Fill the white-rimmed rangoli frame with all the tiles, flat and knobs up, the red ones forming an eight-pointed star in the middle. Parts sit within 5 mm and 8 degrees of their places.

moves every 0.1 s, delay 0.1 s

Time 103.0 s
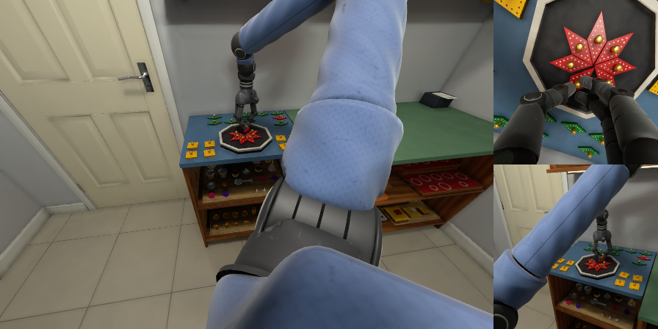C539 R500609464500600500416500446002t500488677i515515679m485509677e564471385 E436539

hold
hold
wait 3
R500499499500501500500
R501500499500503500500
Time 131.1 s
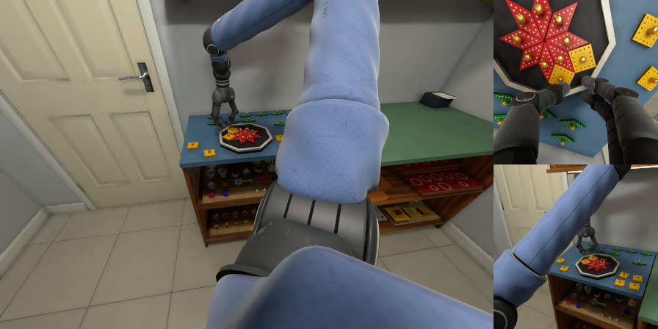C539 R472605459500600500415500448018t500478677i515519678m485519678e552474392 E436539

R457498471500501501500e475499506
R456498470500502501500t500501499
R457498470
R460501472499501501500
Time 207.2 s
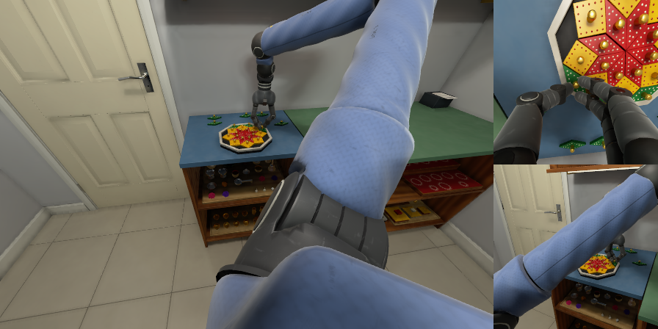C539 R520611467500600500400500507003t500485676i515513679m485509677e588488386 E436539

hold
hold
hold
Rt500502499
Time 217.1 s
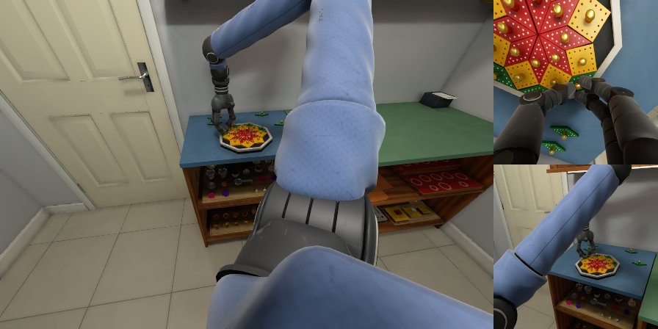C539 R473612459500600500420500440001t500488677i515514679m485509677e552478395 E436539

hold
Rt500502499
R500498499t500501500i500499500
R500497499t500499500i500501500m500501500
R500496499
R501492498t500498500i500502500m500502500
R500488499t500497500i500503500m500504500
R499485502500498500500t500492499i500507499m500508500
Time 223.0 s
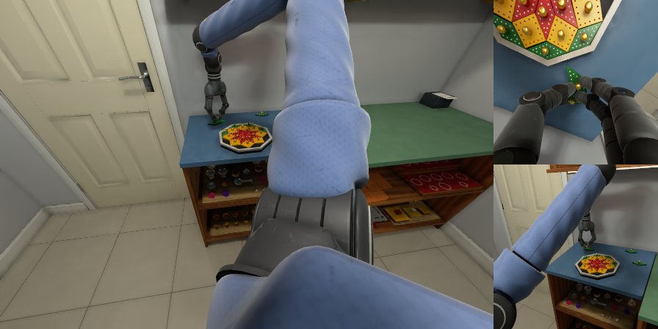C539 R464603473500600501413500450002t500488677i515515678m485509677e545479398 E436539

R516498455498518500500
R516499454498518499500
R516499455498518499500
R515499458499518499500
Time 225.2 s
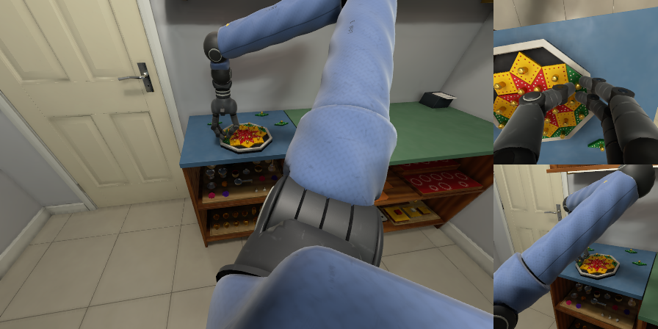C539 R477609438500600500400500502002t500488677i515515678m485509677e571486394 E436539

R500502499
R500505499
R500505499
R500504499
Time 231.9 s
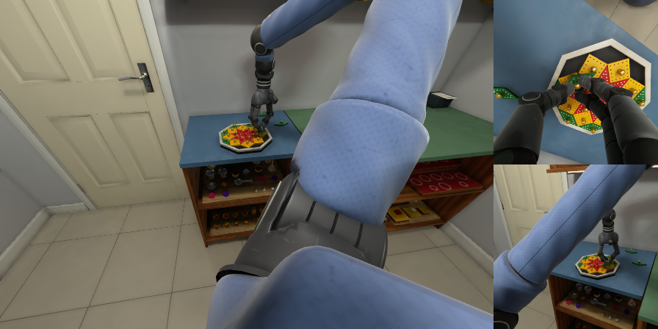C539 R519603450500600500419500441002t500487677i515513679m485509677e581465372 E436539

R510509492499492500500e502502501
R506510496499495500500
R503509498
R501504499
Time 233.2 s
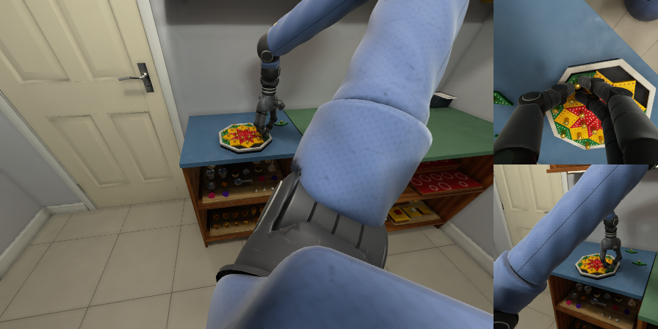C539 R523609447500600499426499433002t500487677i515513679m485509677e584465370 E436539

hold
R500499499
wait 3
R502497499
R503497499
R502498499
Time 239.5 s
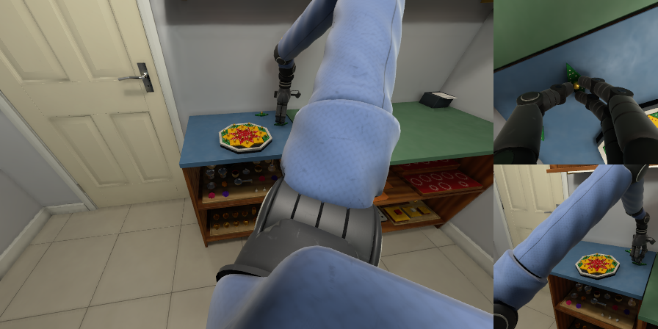C539 R549615491501600500474500403003t500485677i515513678m485509678e566475388 E436539

hold
R500495499i500497500
R500488498
R499478495501499501500
R496472491501498501500
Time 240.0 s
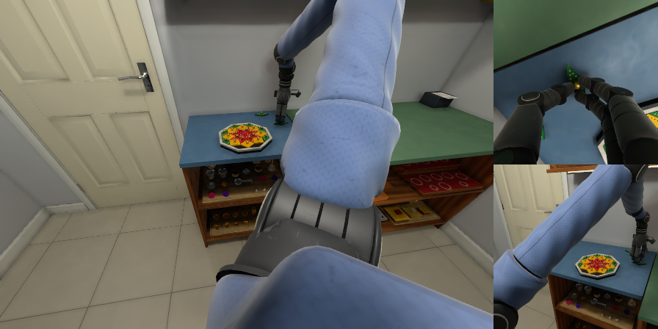C539 R549614491501600499474500403002t500486676i515514679m485509677e566474387 E436539

R492474484500497500500
R487481478499496500500t500503499i500495498
R482488471500495500500
R478492464500495500500
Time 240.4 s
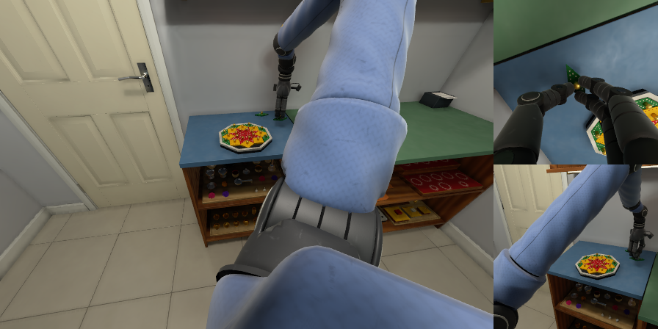C539 R545605485500600500478500402002t500486676i515514679m485509677e567467381 E436539

R476495459500495500500
R475497457499495500500e503487487
R474498456499495500500e502489488
R474498457499495500500e503490488
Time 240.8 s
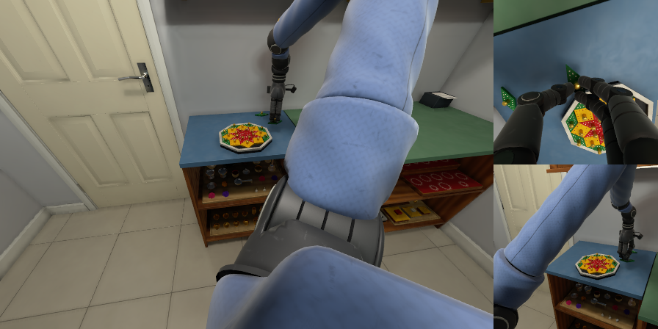C539 R535603469500600501486501401002t500486677i515513679m485509677e569460373 E436539

R474499456499495501500e513499490
R474499456499495501500e524507494
R475499457499495501500e531516498
R475498458499495500500e525514500
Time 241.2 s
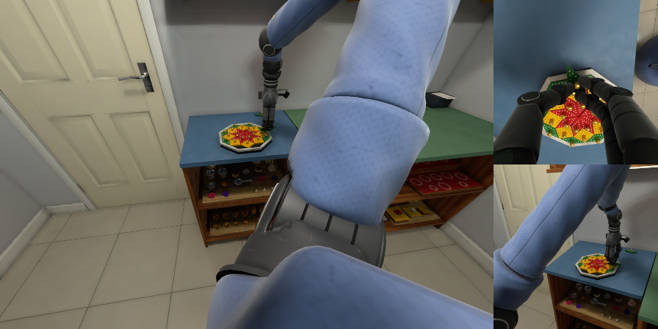C539 R524603451500600500493500400002t500486677i515513679m485509677e575457367 E436539

R476499460499495500500e523517503
R478499464499495500500e518515505
R484502473499496500500e509511505
R489505481499496500500
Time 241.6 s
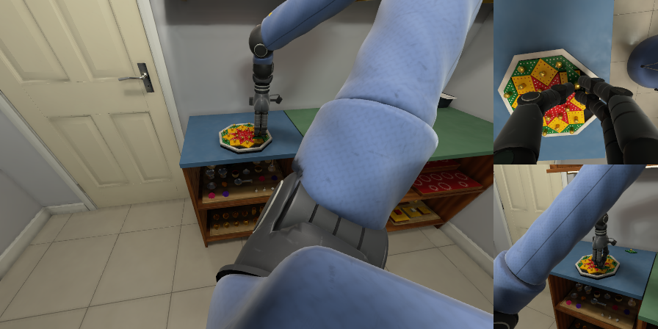C539 R514603435500600501501501400002t500486677i515513679m485509677e585462366 E436539

R493509488
R497511493
R499509497500499500500
R500505498500499500500
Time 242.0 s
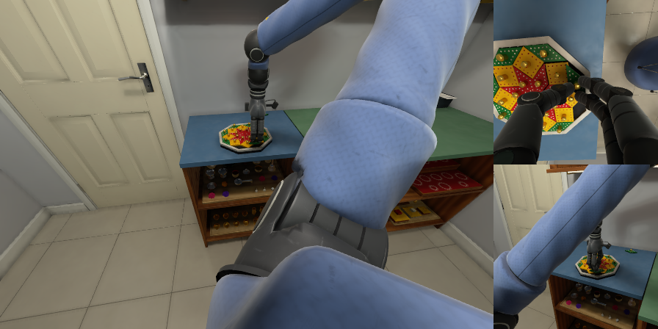C539 R511607429500600500504500400002t500486677i515513679m485509677e586464368 E436539

R500501499
R501500499
hold
hold
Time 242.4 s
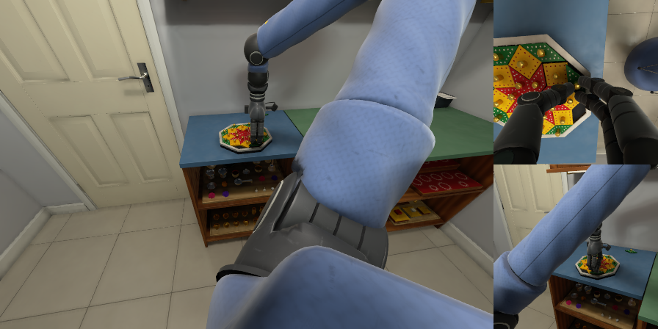C539 R511609429500600500505500400002t500486677i515513679m485509677e585465369 E436539

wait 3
R501498498500501500500
R502498498500502500500
R502498498500502500500
R501499499
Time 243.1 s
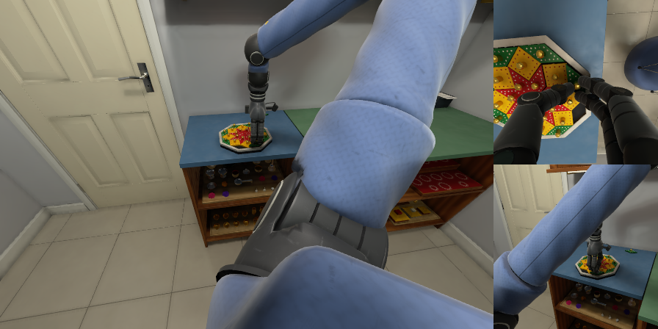C539 R511609429500600500504500400002t500486677i515513679m485509677e586465368 E436539

R500502499
R500505499
R501506499
R501505498
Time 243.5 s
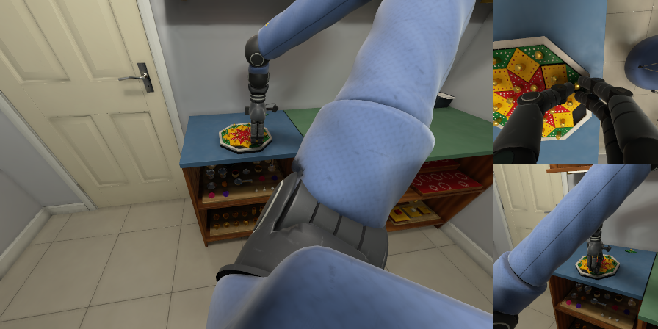C539 R511610429500600500503500400002t500486677i515513679m485509677e586466369 E436539

R500502498
hold
hold
Rt500503499i500497499
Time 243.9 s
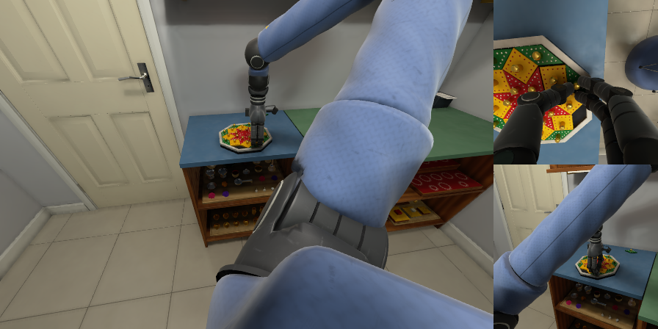C539 R511612429500600500503500400002t500486677i515513678m485509677e586467370 E436539

Rt500501500i500499500
Rt500499500i500501500m500501500
Rt500498500i500502500m500503500
Rt500496500i500504500m500504500
Rt500496500i500504500m500504500
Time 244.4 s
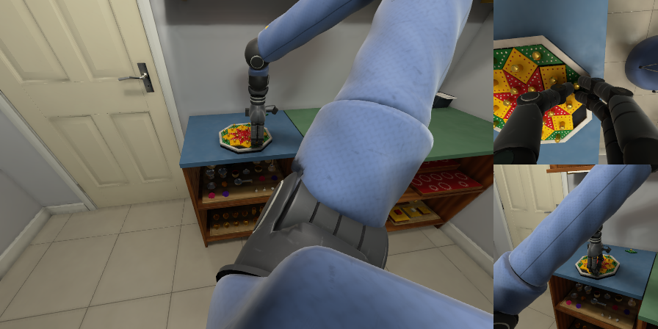C539 R511612429500600500503500400004t500485677i515513678m485510677e586467370 E436539

R500498499t500496500i500504500
Ri500504500
Rt500498500i500502500
R501497499t500501500i500501500m500503500
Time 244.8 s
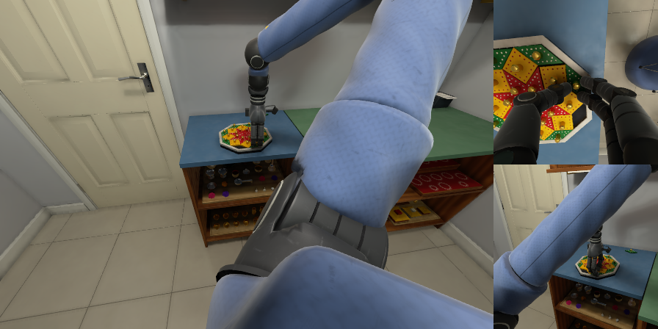C539 R511612429500600500503500400012t500481677i515518678m485513677e586467370 E436539

R501496499t500498500i500502500m500505501
R500492499m500505501
R500488499t500498500i500501500
R501485502500501500500m500502500
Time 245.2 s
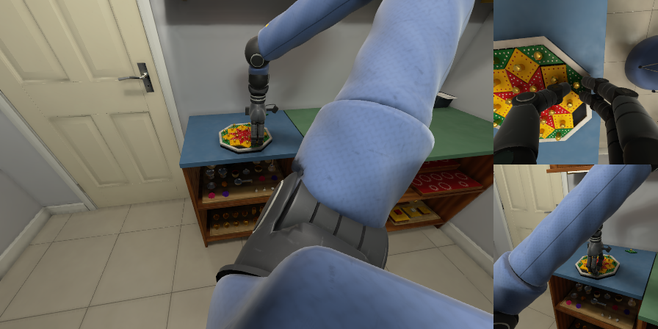C539 R511610429500600500503500400017t500479677i515520678m485518678e586466369 E436539

R502485507500503500500
R502489517500504500500m500501500
R503493527500505500500
R505497538500506500500
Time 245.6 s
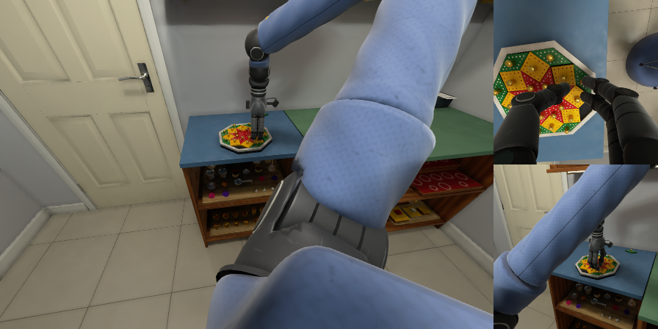C539 R512605435500600499498499400018t500479676i515520678m485519678e585464368 E436539

R506498546501507500500
R507499551501507500500
R507498553501507500500
R507498555501507500500e477514526
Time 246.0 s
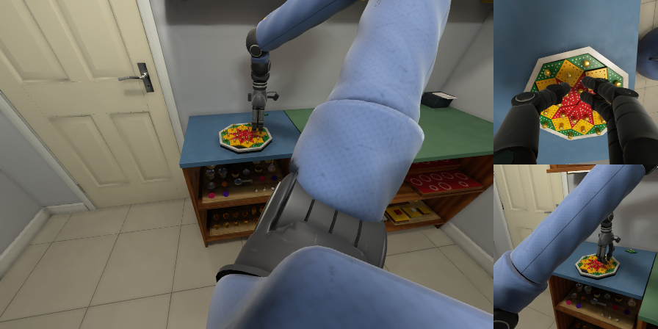C539 R514605454500600499489499401018t500479676i515520678m485519678e580468375 E436539

R508498555501507500500
R508498555501507500500
R507498555502506500500
R507498555502506500500
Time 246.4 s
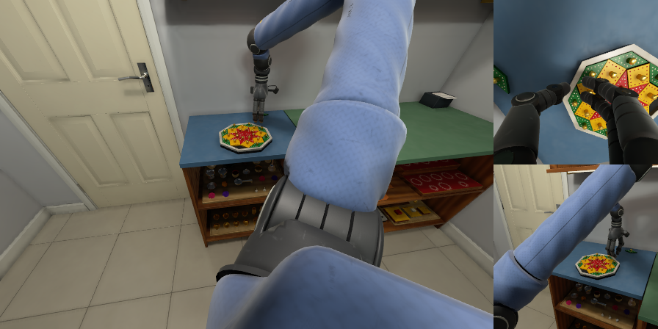C539 R517605478500600498478498402018t500479676i515520678m485519678e570474385 E436539

R507498554502507500500
R507498549501506500500e471528528
R507498544501505499500e471528526
R506499540502505499500e469526524
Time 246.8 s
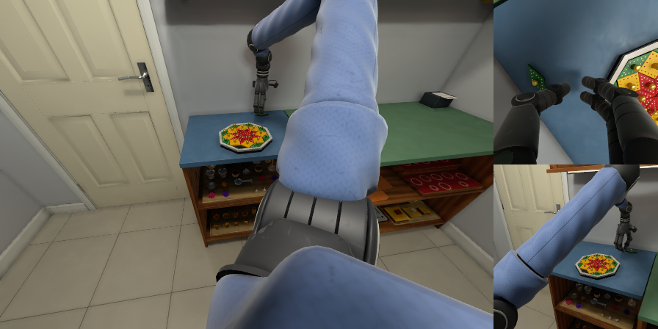C539 R520605500500600498470498405018t500479676i515520678m485519678e558482396 E436539

R505500537502506500500e469525522
R504502533501505500500
R504506528501505500500
R503511522501505500500
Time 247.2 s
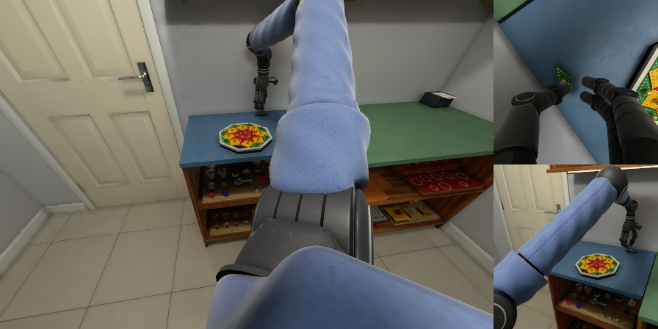C539 R522606516500600499463499407018t500479676i515520678m485519678e545491404 E436539

R502510514502504500500
R501506507
R501500501501501500500
hold
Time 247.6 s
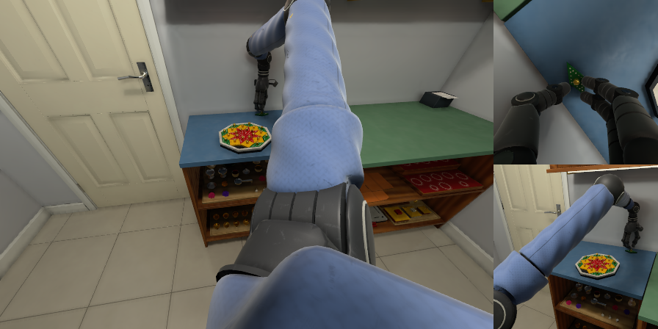C540 R523610522500600500458500409018t500479676i515520678m485519678e540497408 E436539

R500498498
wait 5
R500498498
hold
hold
R500503498
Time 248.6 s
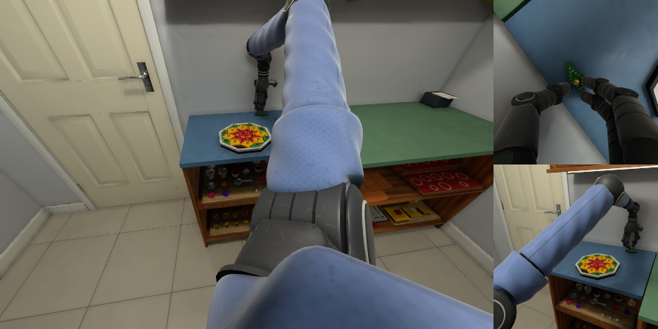C539 R523610522500600500458500409018t500479676i515520678m485519678e540498408 E436539

R500508498t500504500i500496500m500496500
R500510498t500505500i500495500
R500507498t500505500i500495500m500495500
R500503498t500505500i500495500m500495500
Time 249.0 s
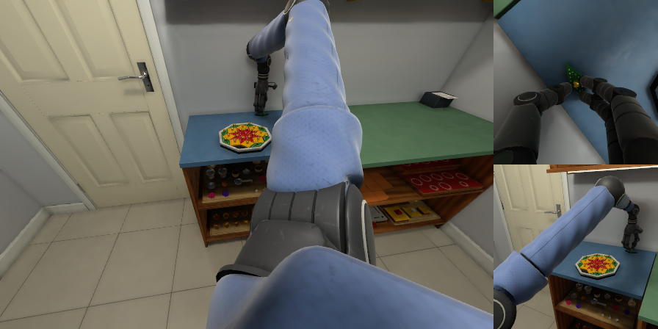C539 R523614522500600499458500409011t500483677i515516678m485516678e540499409 E436539

R500500498t500505500i500495500m500495500
R500500498t500500501i500494500m500495500
R500501498t500499500i500500499m500495500
R501502498m500495500
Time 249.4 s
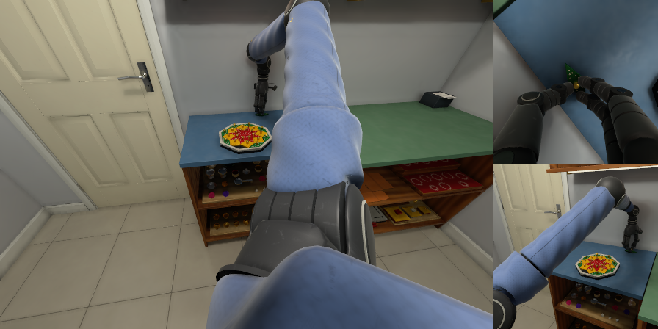C539 R523615522500600500458500409005t500485677i515513679m485511678e541500409 E436539

R501503499t500506498i500497499m500499499
Rm500501500
Ri500496500m500502500
Rm500501500
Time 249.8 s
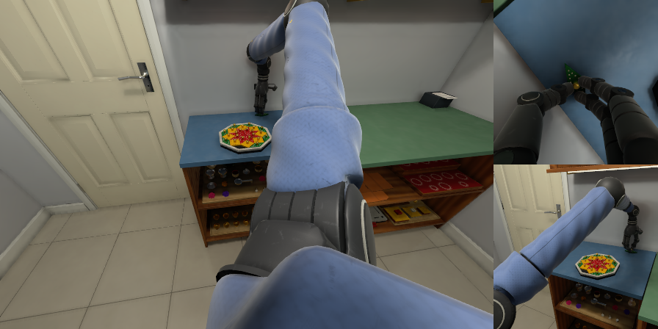C539 R523615522500600499458499409003t500485677i515513678m485509678e541501410 E436539

hold
R501501498
R501495498
R500488498
R499479495
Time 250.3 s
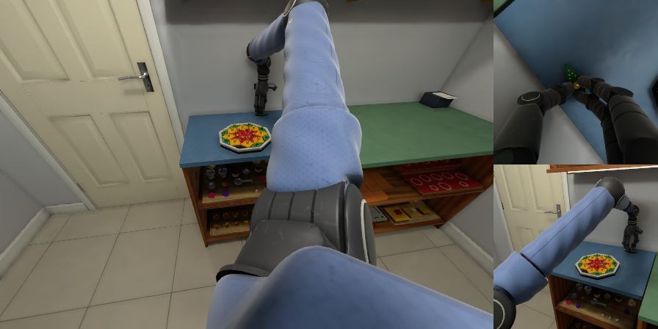C539 R523615522500600499458499409003t500486677i515513679m485509677e540500409 E436539

R497472490501502500500
R495473481501504500500
R492479473500504500500
R490487466499504500500e514482488
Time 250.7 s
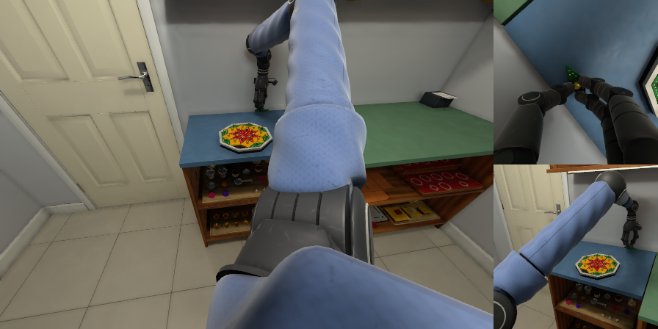C539 R522606518500600501455500410003t500486677i515514679m485509677e544493406 E436539

R487492460499505500500e517480486
R485495454499505500500e520481484
R484497450499505500500e523485484
R484498448499506500500e525490485
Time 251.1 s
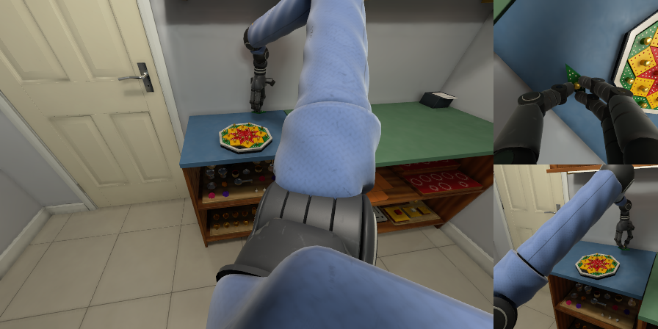C539 R516603502500600501450501414003t500486677i515514679m485509677e554483398 E436539

R484499448499506500500e525494487
R483498448499505500500e523496488
R483498448499505500500e521497489
R483498448499505501500e519498490
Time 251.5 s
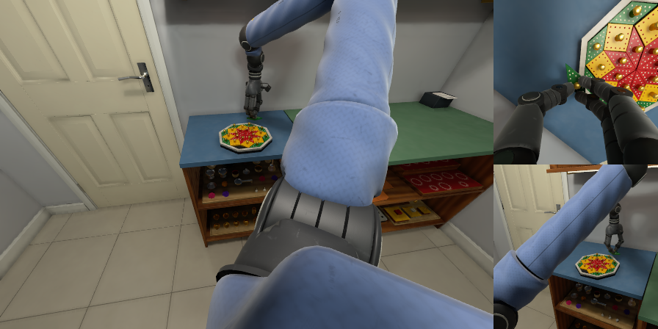C539 R509603481500600501443501418003t500486677i515514679m485509677e566478390 E436539

R484499448498505501500
R484499448498505500500
R483499448499506500500
R483499448499506500500
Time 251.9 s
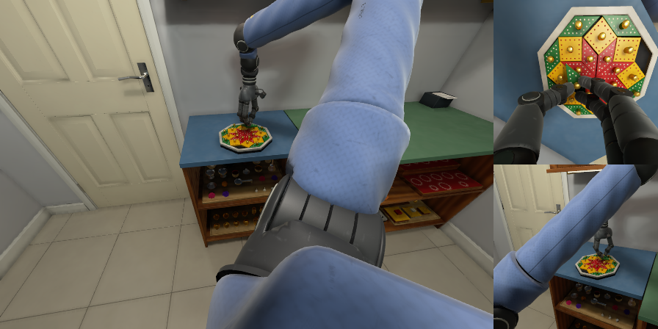C539 R502603460500600501437501423003t500486677i515514679m485509677e575475384 E436539

R483498448498505500500
R484498451498505500500e508500496
R486498456499505501500e507501497
R489501465499505501500
